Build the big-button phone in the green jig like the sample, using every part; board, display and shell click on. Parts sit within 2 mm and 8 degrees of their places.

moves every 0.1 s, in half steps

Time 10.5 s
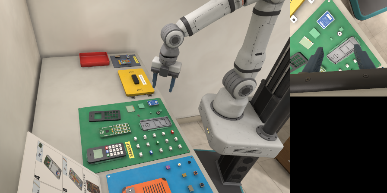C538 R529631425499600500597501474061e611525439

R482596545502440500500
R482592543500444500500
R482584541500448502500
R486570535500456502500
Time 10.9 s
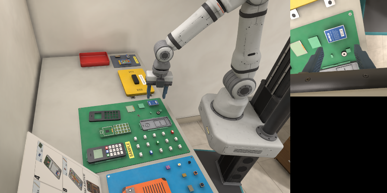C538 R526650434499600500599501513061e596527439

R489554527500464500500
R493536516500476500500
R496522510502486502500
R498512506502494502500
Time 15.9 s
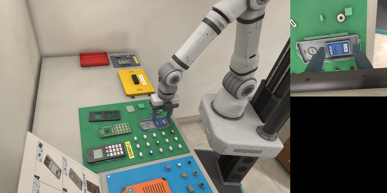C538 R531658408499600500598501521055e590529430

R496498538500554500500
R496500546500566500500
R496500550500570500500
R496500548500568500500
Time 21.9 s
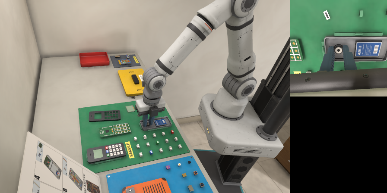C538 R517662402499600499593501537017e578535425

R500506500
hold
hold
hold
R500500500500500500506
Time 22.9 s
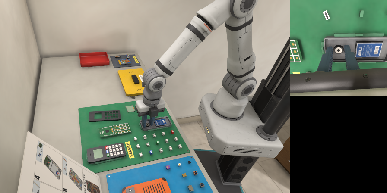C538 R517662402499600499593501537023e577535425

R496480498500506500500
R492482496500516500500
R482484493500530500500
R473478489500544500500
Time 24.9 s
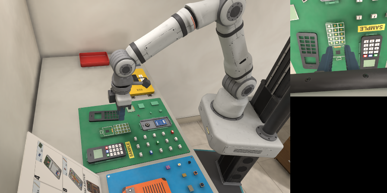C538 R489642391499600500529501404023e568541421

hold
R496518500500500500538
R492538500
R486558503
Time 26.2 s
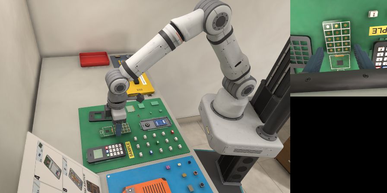C538 R485660392499600500530501405061e558548419

R502506500
R502510500
R500508500
R500502500
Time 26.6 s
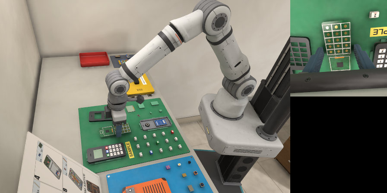C538 R485661392499600500530501405061e558549418

R500500500
R500500500500500500486
hold
hold
hold
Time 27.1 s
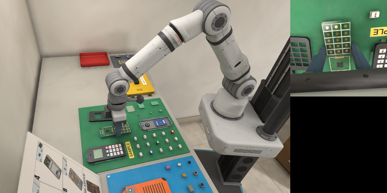C538 R485661392499600500530501405050e558549418

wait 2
R500498500
R502490500
R506482502
R524484507
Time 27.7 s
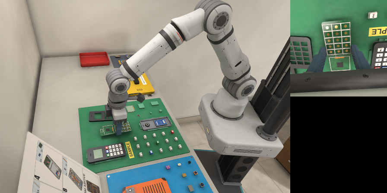C538 R486659392499600500530501405050e559548419

R547490514
R575494523
R596496532
R606498535
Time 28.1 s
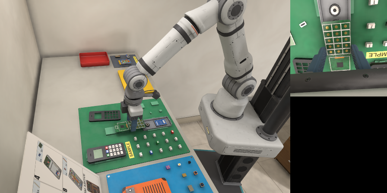C538 R502658397498600500530501405050e568540422

R608500533500502500500
R606500531
R597500529
R573500525500500498500
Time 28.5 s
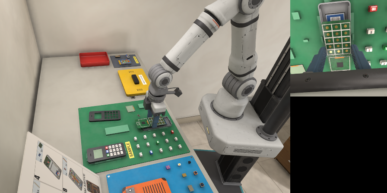C538 R523658404498600500529501404050e583532427

R547500516
R522508507
R508514502
hold
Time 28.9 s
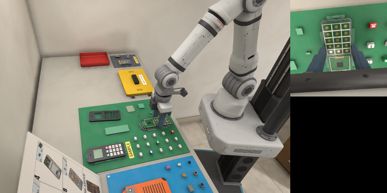C538 R528660405499600500529500404050e586531428

R498504500
hold
hold
R500502500
hold
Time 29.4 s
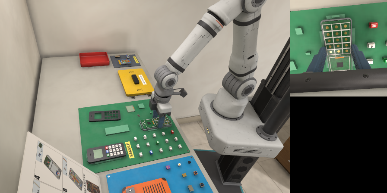C538 R528660405499600500529500404050e586531428

R500502500
hold
hold
R500502500500500500510
R500502500500500500506
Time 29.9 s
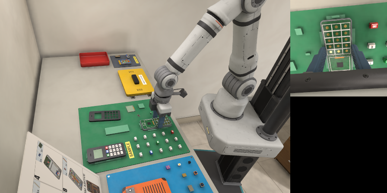C538 R528661405499600500529500404053e585531428

hold
hold
hold
R500498500
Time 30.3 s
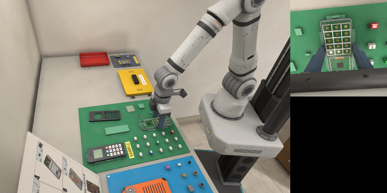C538 R528661405499600500529500404056e585531428

R500496500
R500490500
R496490500
R492494498
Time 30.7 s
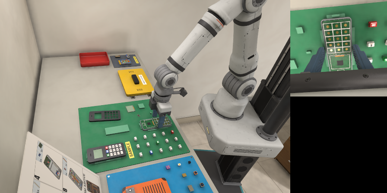C538 R527659405499600500529500404056e586531428

R492500496
hold
hold
R500498500500500500486
hold
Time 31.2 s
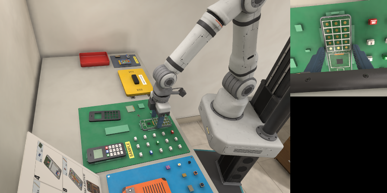C538 R526659405499600500529500404056e585531428

hold
hold
hold
hold
R500502500
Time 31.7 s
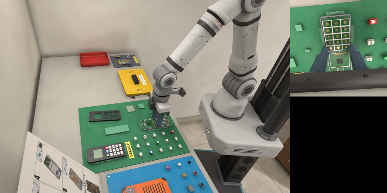C538 R526659405499600500529500404042e585531428

R500506500
R500510500
R500512500
R500516500
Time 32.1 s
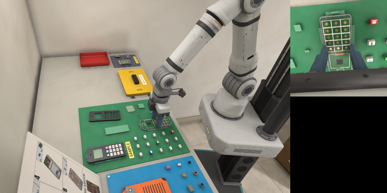C538 R526660405499600500529500404042e584531427

R500522500500500500500
R500528500
R500526500
hold
hold
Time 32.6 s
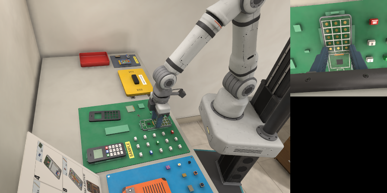C538 R526660405499600500529500404042e584532427

R500504502
R494486504
R475484519
R454488536500498502510
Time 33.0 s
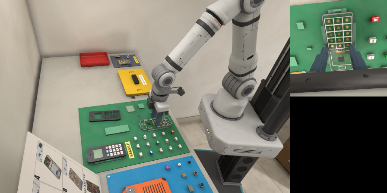C538 R524658406499600500530500404042e585532428

R432498551500496500500
R419500562500494500500
R413500568500494500500
R415500566
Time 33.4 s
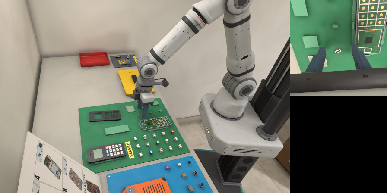C538 R508658419499600500533500406052e575535432

R432500551502496502500
R454502534
R479512517
R492522506500500500500
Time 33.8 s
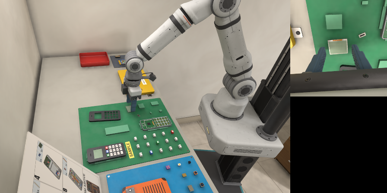C538 R498659427499600500535501406052e568539435

R500516500
hold
hold
hold
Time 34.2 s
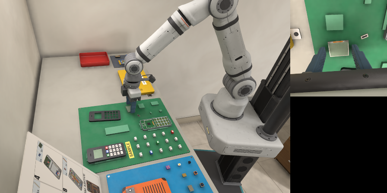C538 R498661427499600500535501406052e567540435

R500506500
R500510500
R500508500
R500504500
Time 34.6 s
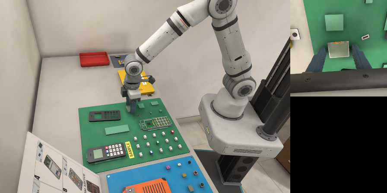C538 R497663427499600500535501406052e566540435

R500500500500500500487
R500500500
hold
hold
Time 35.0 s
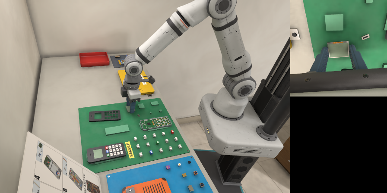C538 R497663427499600500535501406042e566540435

R500498500
R502484500
R506472496
R519474479
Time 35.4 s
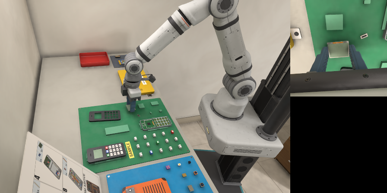C538 R498660426499600500535501406041e568539435

R534486460500502500500
R551494444500504500500
R563498431500506500500
R567498427500506500500
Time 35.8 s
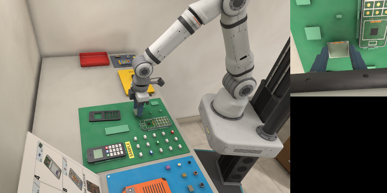C538 R508658415499600500532501405041e575535431

R565500429
R550500446498504500500
R534502462
R517506481
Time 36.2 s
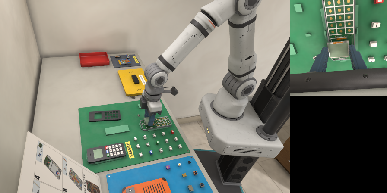C538 R518658404498600500529501404041e581533427

R506512494
R500510500
R500504500
hold
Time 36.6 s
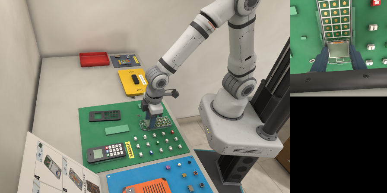C538 R519660403499600500529500404041e580533426

hold
hold
R500500500500502500500
R500502500
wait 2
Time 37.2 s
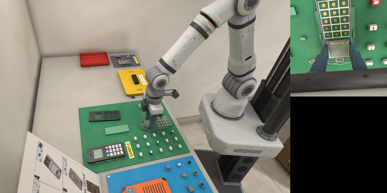C538 R519660403499600500529500404041e580534426

hold
R500500500500500500506
hold
hold
hold
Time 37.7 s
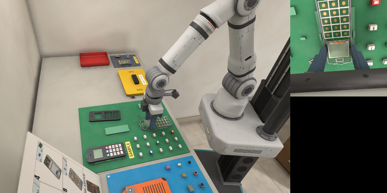C538 R519660403499600500529500404047e580534426

R500496500
R500492500
R500492500500498500500
hold
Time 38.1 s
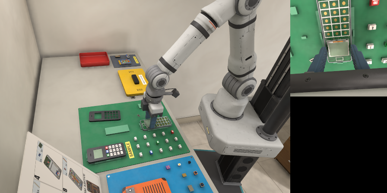C538 R519659403499600500529500404047e581533426

R502498500
R502500500500500500483
hold
hold
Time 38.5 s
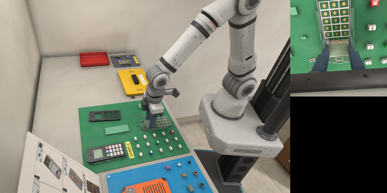C538 R519659403499600500529500404033e581533426

hold
hold
R500504502
R500510502
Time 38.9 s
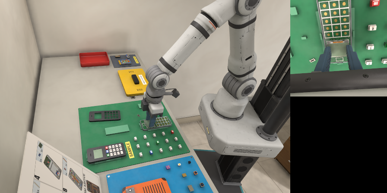C538 R519660403499600500529500404030e581533426

R500514500
R500518500
R500524500
R500528500
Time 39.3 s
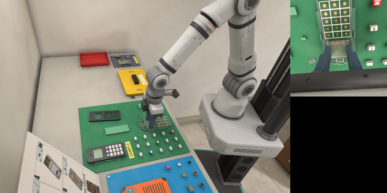C538 R519660403498600500530500404030e580534426

R500528498
hold
hold
R500506500
R496488504500498500500
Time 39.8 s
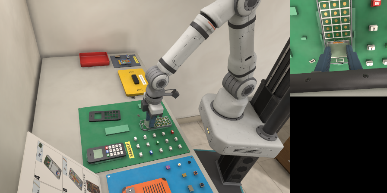C538 R519660403499600500530500404030e580534426

R483484517500486500500
R470488533500470500493
R456498544500460500500
R452500548500456500500
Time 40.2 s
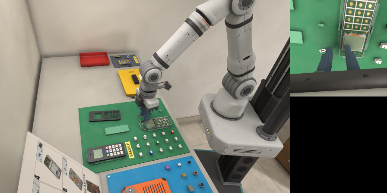C538 R512658410499600500550500413023e578534428

R460500544500462500500
R469504531500472500500
R483512517502484502500
R496520506
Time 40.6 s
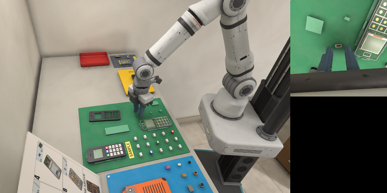C538 R507660416499600500565501424023e573536431

R502516500
hold
R500500500
hold
R500502500
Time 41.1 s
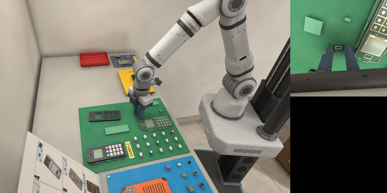C538 R507661416499600500564501424023e572537430

R500506500498500500500
R500510502498502500500
R500508502
R500504500500502500488
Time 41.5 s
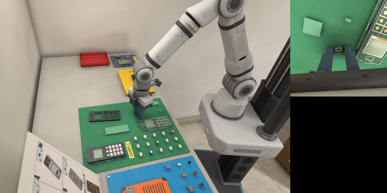C538 R507663416499600500564501423023e571537430

R500500500500500500500
hold
hold
R502496500
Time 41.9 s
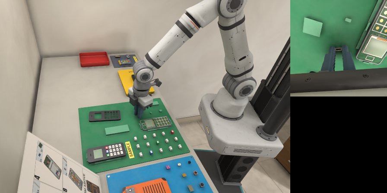C538 R507663416499600500564501423013e571537430

R502484498
R502472494500502500500
R507474480500514500500
R514486463500530500500
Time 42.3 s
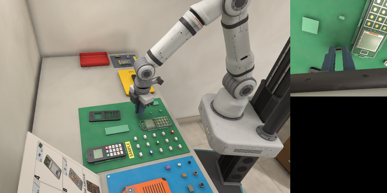C538 R508658413499600500558501419013e574536430

R518496447500540500500
R519498441500542500500
R518500449500536500500
R514502463500528500500
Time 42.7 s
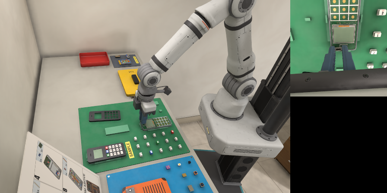C538 R512658402498600500534501406013e576535426

R507508480500516498500
R502512494
R500510500
R500504500
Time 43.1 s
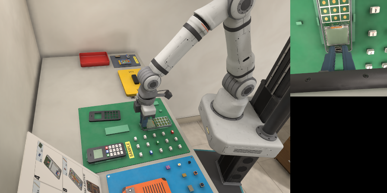C538 R512660401499600500529500404013e575536424

hold
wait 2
R500502500
hold
hold
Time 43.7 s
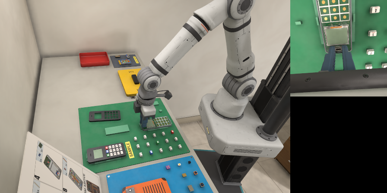C538 R512661400499600500530500404013e575536424

hold
R500500500500500500505
hold
hold
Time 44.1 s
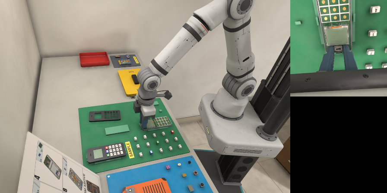C538 R512661400499600500530500404018e575536424

hold
R500498500
R502490500
R508484498
R527486485
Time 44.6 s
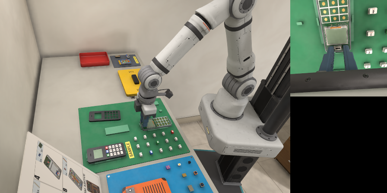C538 R513658400499600500529500404018e576535424

R553494472
R576498458
R594500452
R600500447
